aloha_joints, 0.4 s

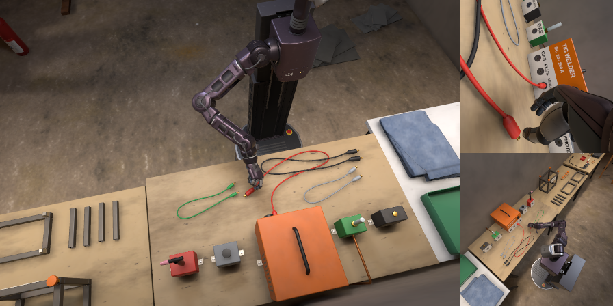R joints 25 61 -49 110 16 -45 21, 505 -278 925, 34 -34 -88, 84 52 12, 29, tips 13 19 105, 20 60 106, 5 61 105, -8 34 55, -18 33 50. Torso joints 762. Base. Camera 907 -430 2123, -43 6 -90, 20 98 -3
[0.435, 1.070, -0.850, 1.921, 0.281, -0.786, 0.374, 0.36, 0.013, 0.019, 0.105, 0.020, 0.060, 0.106, 0.005, 0.061, 0.105, -0.008, 0.034, 0.055, -0.018, 0.033, 0.050, 0.762, 0.000, 0.000, 0.000]

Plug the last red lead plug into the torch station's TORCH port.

[0.341, 0.914, -0.829, 1.752, -0.045, -0.780, 0.452, 0.33, 0.013, 0.022, 0.105, 0.020, 0.057, 0.106, 0.005, 0.058, 0.105, -0.008, 0.034, 0.055, -0.018, 0.033, 0.050, 0.762, 0.000, 0.000, 0.000]
